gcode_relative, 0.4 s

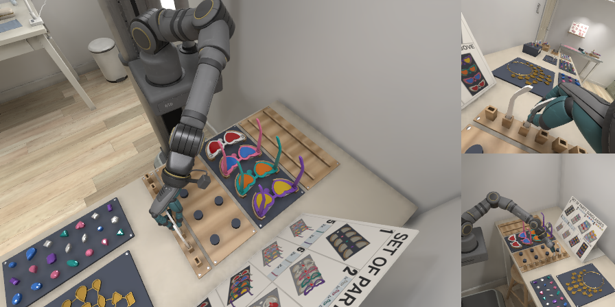R 594 -194 912, 43 -1 -90, -1 -100 0, 0, tips 13 31 104, 14 44 106, 6 37 58. Base. Camera 799 -150 1434, -50 29 -82, 52 85 -2

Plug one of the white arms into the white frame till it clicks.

G91 G1 X0.6 Y-0.3 Z16.0
M100 (middle) 0.0 0.1 -1.7
